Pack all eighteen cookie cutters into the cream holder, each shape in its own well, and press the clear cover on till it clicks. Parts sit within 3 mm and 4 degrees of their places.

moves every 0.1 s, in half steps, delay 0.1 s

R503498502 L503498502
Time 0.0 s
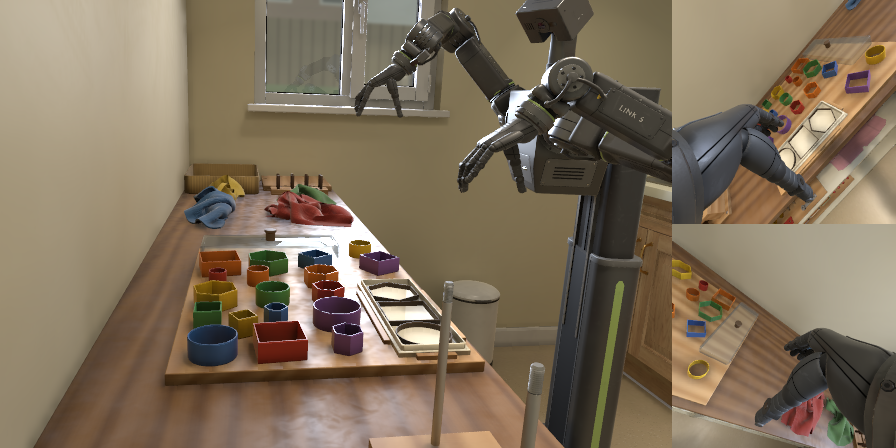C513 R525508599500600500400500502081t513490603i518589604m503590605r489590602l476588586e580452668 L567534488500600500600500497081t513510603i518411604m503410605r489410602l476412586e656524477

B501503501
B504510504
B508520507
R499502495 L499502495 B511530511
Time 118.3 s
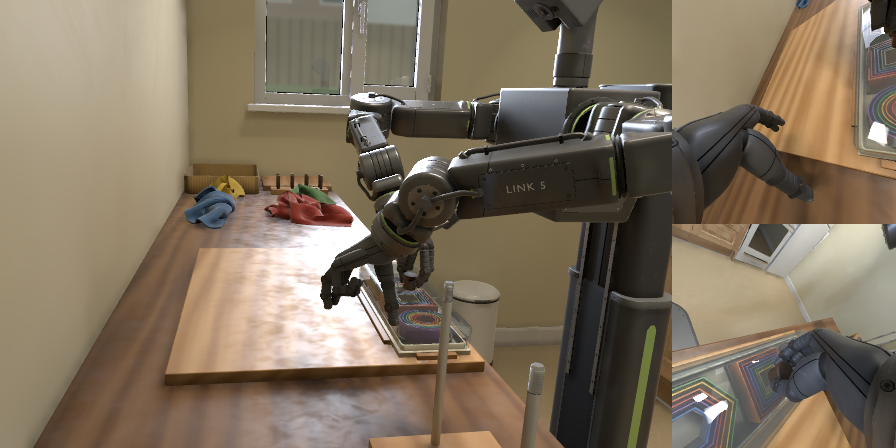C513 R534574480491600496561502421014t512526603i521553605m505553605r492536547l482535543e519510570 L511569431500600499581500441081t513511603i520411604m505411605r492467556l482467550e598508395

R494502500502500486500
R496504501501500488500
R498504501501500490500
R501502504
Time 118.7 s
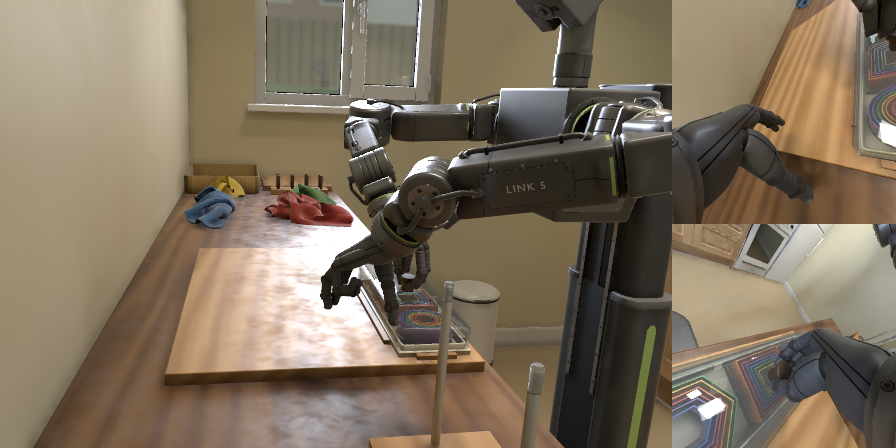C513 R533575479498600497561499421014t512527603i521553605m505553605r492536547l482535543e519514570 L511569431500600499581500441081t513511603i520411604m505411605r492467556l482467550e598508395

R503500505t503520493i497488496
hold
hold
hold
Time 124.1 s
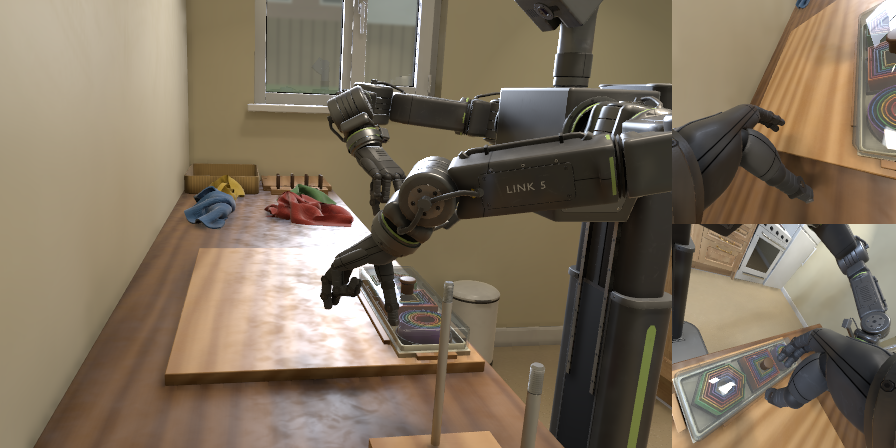C513 R524548496501600497561497421039t513513604i520564606m505564605r492534555l482533550e520503587 L511569431500600499581500441081t513511603i520411604m505411605r492467556l482467550e598508395

hold
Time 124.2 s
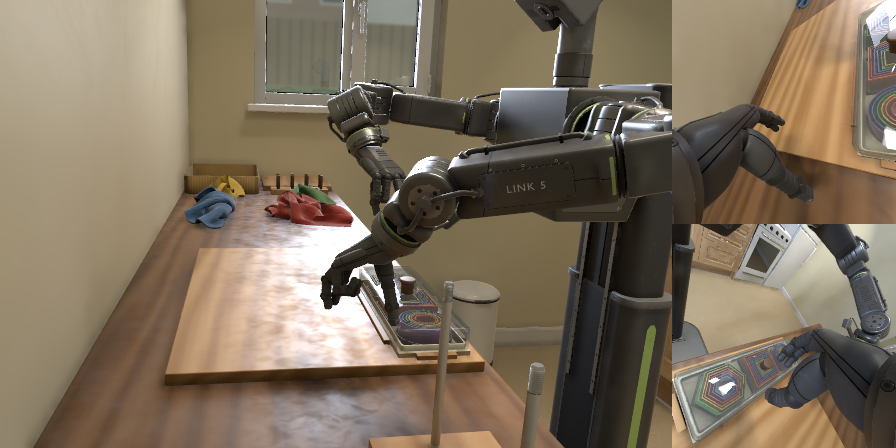C513 R524548496501600497561497421039t513513604i520564606m505564605r492534555l482533550e520503587 L511569431500600499581500441081t513511603i520411604m505411605r492467556l482467550e598508395

hold
hold
hold
hold
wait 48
done
